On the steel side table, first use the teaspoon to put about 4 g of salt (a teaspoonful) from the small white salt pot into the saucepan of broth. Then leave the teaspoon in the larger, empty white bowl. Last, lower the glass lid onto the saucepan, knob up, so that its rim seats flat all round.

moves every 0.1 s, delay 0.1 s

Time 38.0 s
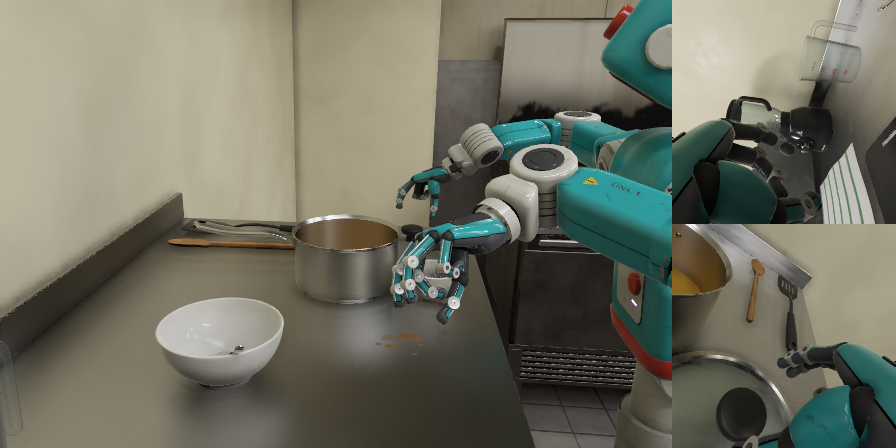C518 R537580503473594481415486551055t510499583i516563583m504564583r493526543l486526539e612541518 L519555357471579446590542512014t510486582i514447582m504477565r492447580l488478541e582543339

R500519499t500514500i499494501m500493500r500500499l500500499
R501515500t500493499i500503499m500502500r500500501l500500501
R502510500
R502505500t500490499
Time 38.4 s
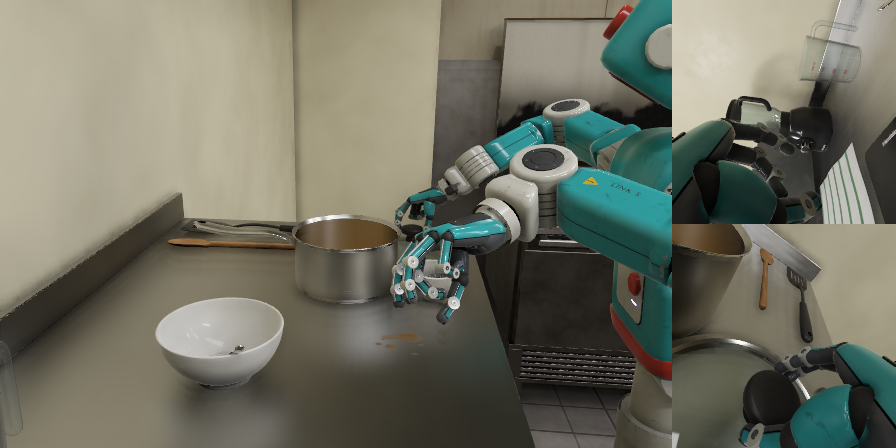C518 R537588503473594480415486551045t510506583i515560584m504560583r494526543l486526539e610540518 L519555357471579446590542512014t510486582i514447582m504477565r492447580l488478541e582543339

R502501500
hold
hold
Rt500504500i500495500m500495500
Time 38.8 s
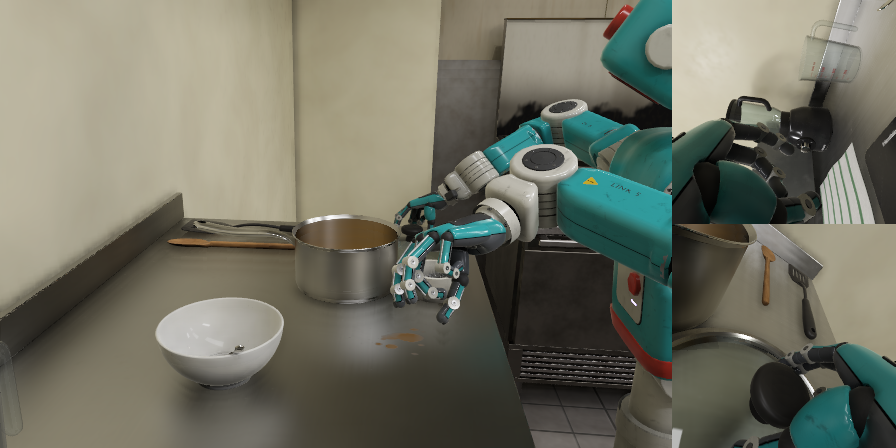C518 R537589503473594481415486551055t510499582i515563583m504563583r493526544l486526540e610541518 L519555357471579446590542512014t510486582i514447582m504477565r492447580l488478541e582543339

hold
Rt500504500i500495500m500495500
Rt500504500i500495500m500495500
Rt500505500i500495500m500495500
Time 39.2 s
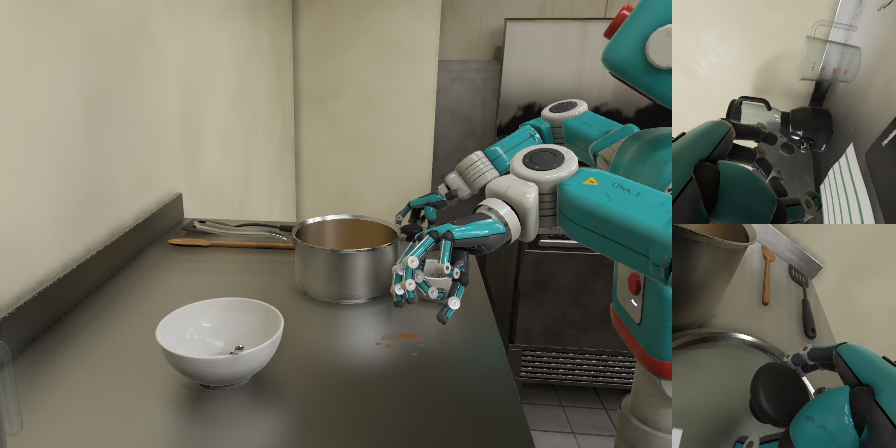C518 R537589503473594480415486551046t510502582i515557583m504557583r493526544l486526540e610541518 L519555357471579446590542512014t510486582i514447582m504477565r492447580l488478541e582543339

Ri500495500m500495500
Rt499505500i500495500m500495500
Rt499505500i501500500m500495500
R502500500500500501500i500501500m500495500
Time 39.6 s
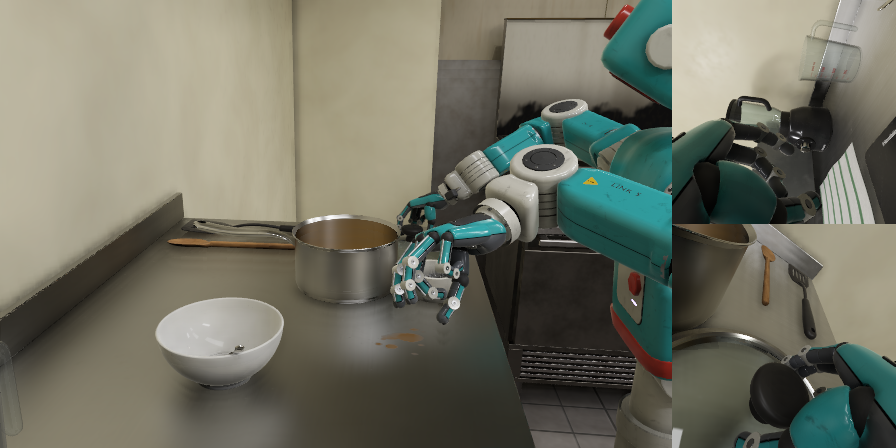C518 R537589503473594480415486551040t511503582i516554583m504551583r493526544l486526540e609540518 L519555357471579446590542512014t510486582i514447582m504477565r492447580l488478541e582543339

Rm500495500
Rt499505500m500499500
Rt499505500
hold
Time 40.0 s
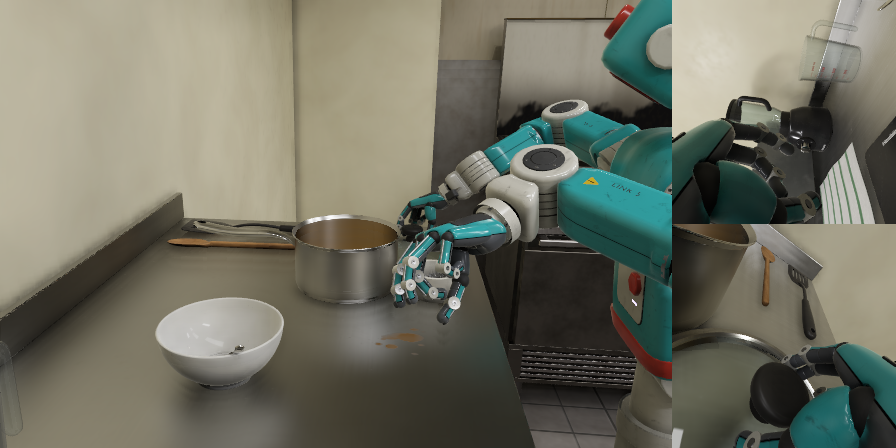C518 R537589503473594480415486551039t511504582i516555583m504549583r493526544l486526540e610541518 L519555357471579446590542512014t510486582i514447582m504477565r492447580l488478541e582543339

hold
Rt499506500
hold
Rt499501500
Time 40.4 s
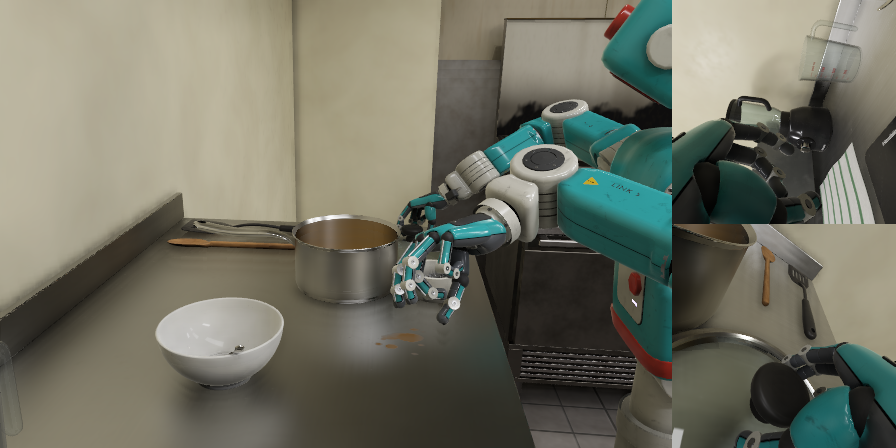C518 R537589502473594480415486551039t511504582i516555583m504549583r493526544l486526540e610541518 L519555357471579446590542512014t510486582i514447582m504477565r492447580l488478541e582543339

Rt500512499i500495499m500494498r500500499l500500499
Rt501522497i499489499m500489496r500500498l501500498
Rt502530493i499486498m500486495
Rm500488495r500500498l501500498
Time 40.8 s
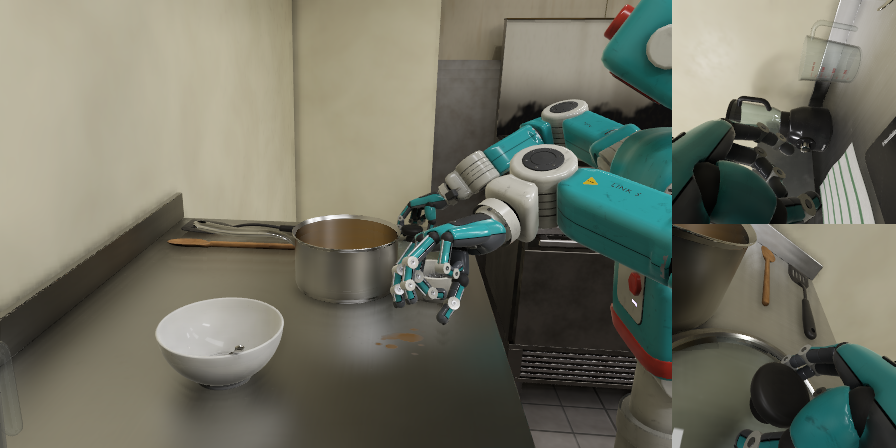C518 R537589503473594480415486551034t512507582i516553583m504546582r494526542l486526538e610540518 L519555357471579446590542512014t510486582i514447582m504477565r492447580l488478541e582543339

Rt500528492i499485497m499486495r500500498
R502500500t499523492i499485497m499486495l500500498
Rr500500498
Rt499517495i499487497m500488496l500500498
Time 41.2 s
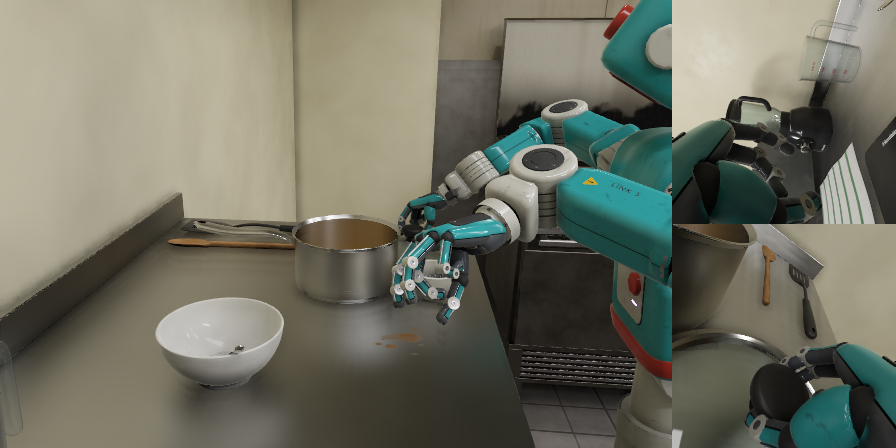C518 R537589502473594480415486551022t513516581i516550583m503543582r494526540l486526536e610541518 L519555357471579446590542512014t510486582i514447582m504477565r492447580l488478541e582543339

R502498501t499515496i499488497m501490496r500500498
R503496502t498514497i499489498
R504491503r500501499l500501499
R505483504t499517496i498488498m499489496
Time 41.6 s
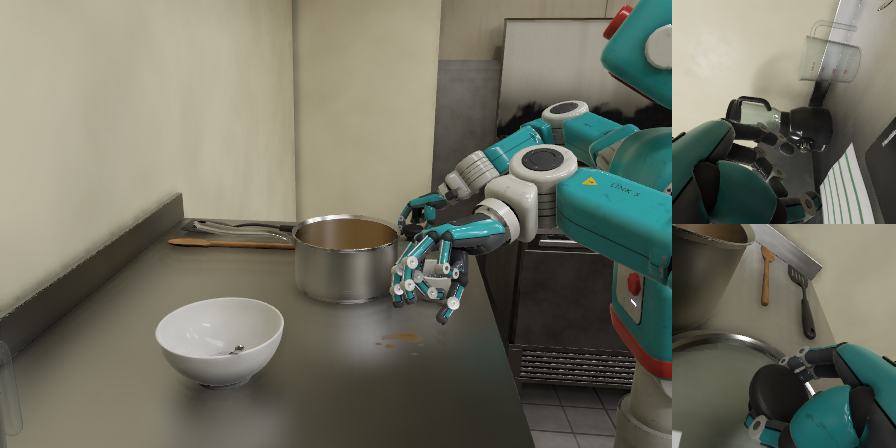C518 R537588503472594480415486551022t513515581i516550583m504543582r494526538l486526535e611542518 L519555358471579446590541512014t510486582i514447582m504477565r492447580l488478541e582543339

R506474504t501520494i498487497m499488495
R506465503t503524492i498486497r500501499
R505459502l500501500
R504455501i498489497m500487494
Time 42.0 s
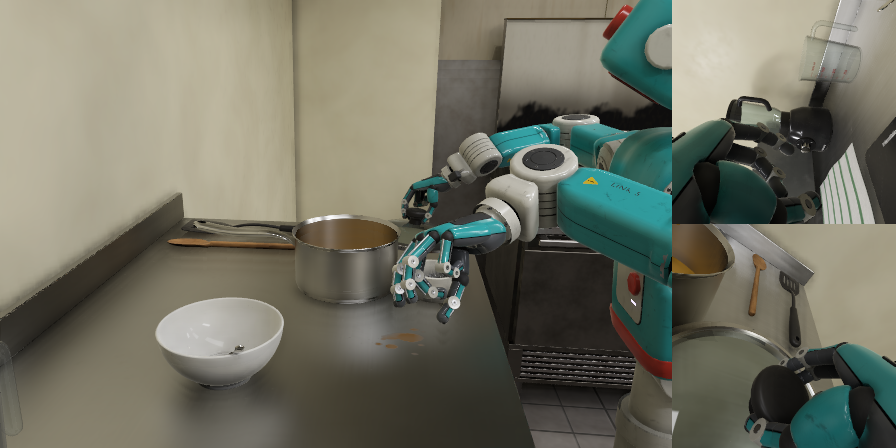C518 R538577505472594480415486551021t513514581i516548583m503543582r494528537l486527534e615548518 L519555358471579446590542512014t510486582i514447582m504477565r492447580l488478541e582543339

R502457499e498474499
R497461494e495461496
R488471487500499500500e486453491
R478481477500497500500e476449484
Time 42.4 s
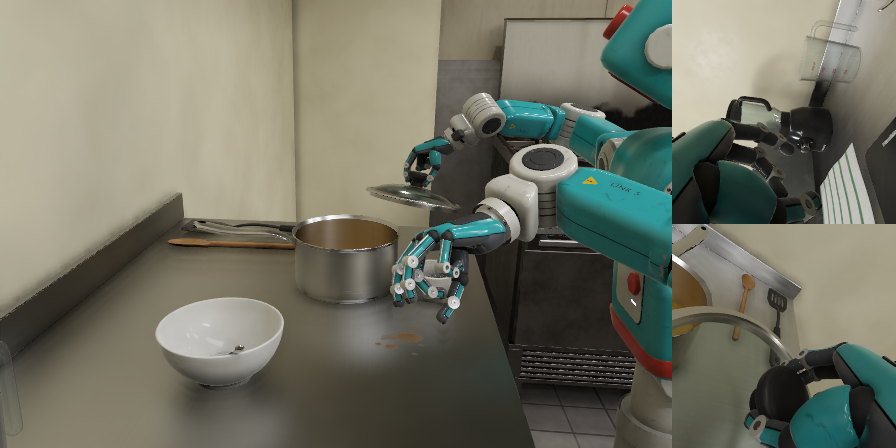C518 R537560504472594480415486551021t513515581i515547582m502543583r494528537l486528534e613534517 L519555358471579446590542512014t510486582i514447582m504477565r492447580l488478541e582542339

R471490469500496500500e466457479
R467495465500496501500
R465498463500496501500
R466500464500496501500
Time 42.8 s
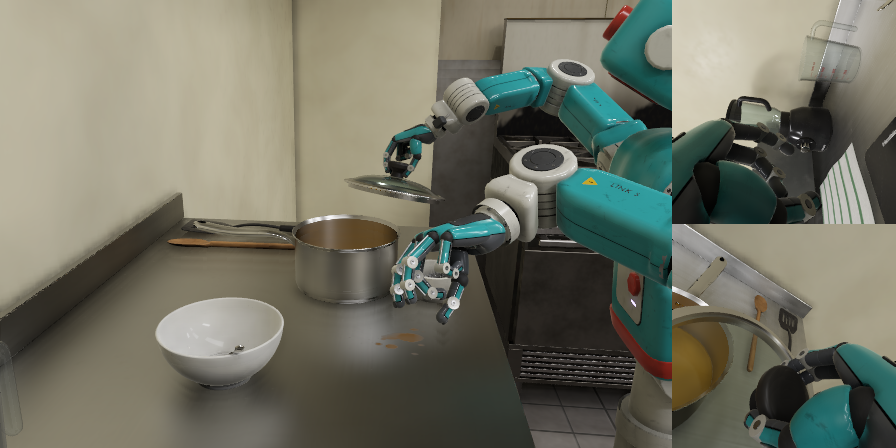C518 R524557491474594479413486547021t513515581i514547582m502543583r494528537l486528534e598519507 L519555357471579446590541512014t510486582i514447582m504477565r492447580l488478541e582543339

R469501467500496501500t500522493m501486493
R473504471499496501500e466505482 L502499500
R478506476e470513487
R482507482500499500500e475515489
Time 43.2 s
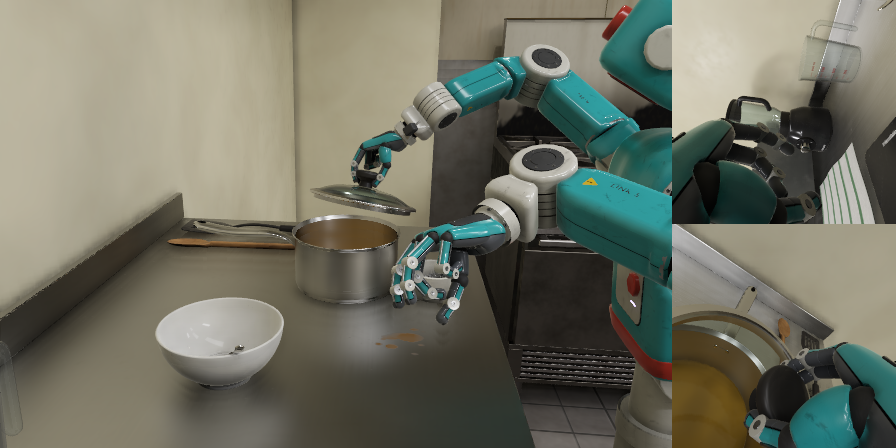C518 R511558477475594477410486541021t513515581i515547582m504543583r494528537l486528534e584519499 L519555357471579446590542512014t510486582i514447582m504477565r492447580l488478541e583543339

R487506487500499500500e480512490
R492504491e486509493
R496502496500499501500e491507496
hold
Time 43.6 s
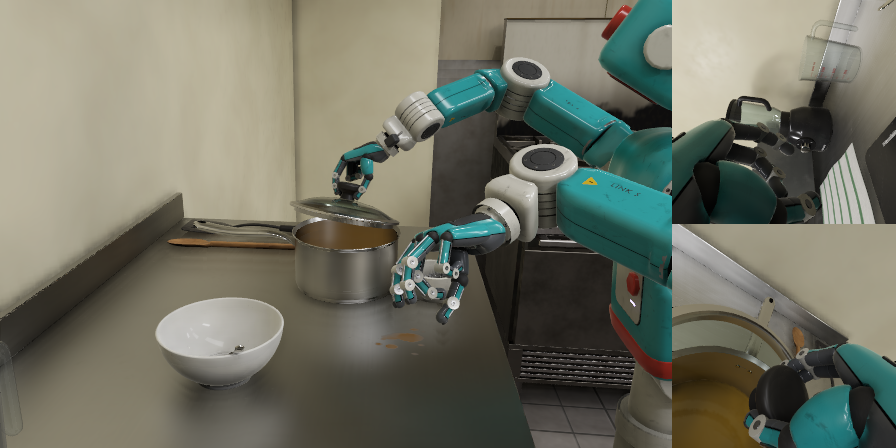C518 R505561471475594477409486540021t513515581i515547582m504543583r494528537l486528534e579523496 L519555357471579446590542512014t510486582i514447582m504477565r492447580l488478541e583543339

hold
hold
R502499500
hold
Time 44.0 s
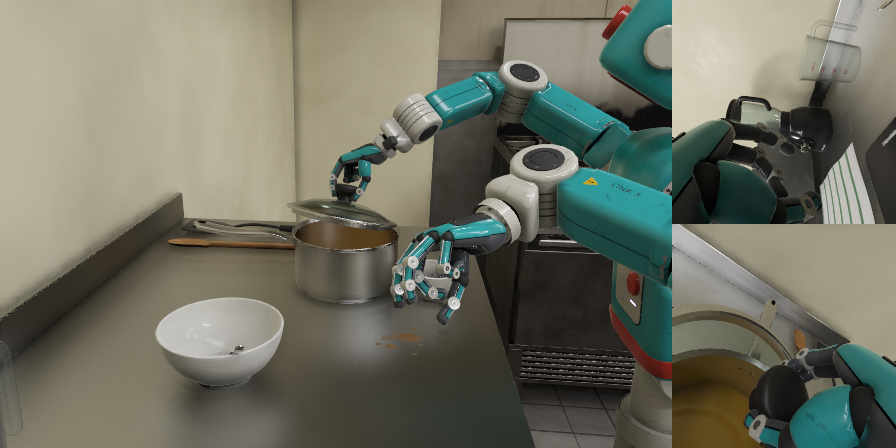C518 R505561471475594477409486540021t513515581i515547582m504543583r494528537l486528534e579523496 L519555357471579446590542512014t510486582i514447582m504477565r492447580l488478541e583543339

R502499500501499500500
R502499501502497499500
R502500501503494498500
R502500500504492497500
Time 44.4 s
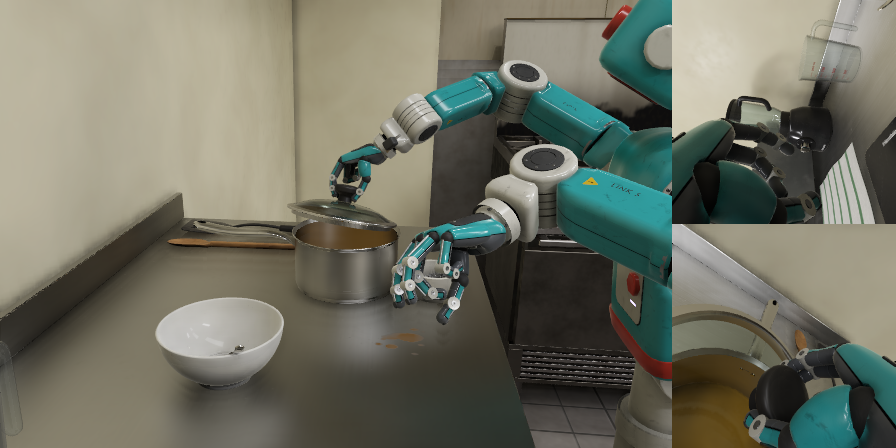C518 R505562471477595478408486536021t513515581i515547582m504543583r494528537l486528534e578523496 L519555357471579446590542512014t510486582i514447582m504477565r492447580l488478541e583543339

R502500499505490497500
R502501499506489497500
R502501500506489497500
R501500500505489497500
